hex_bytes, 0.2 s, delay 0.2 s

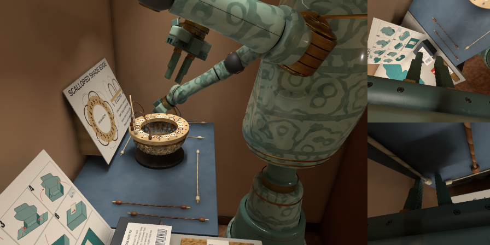R -153 636 1278, -69 70 17, -25 -2 -97, 24. L -20 247 757, -40 88 -24, 81 47 37, 24. Base. Camera 651, 1 46 89, 100 -3 0

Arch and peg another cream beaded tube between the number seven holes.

8007FF8007EE7F980EFFF800800800800800800C8F800800800
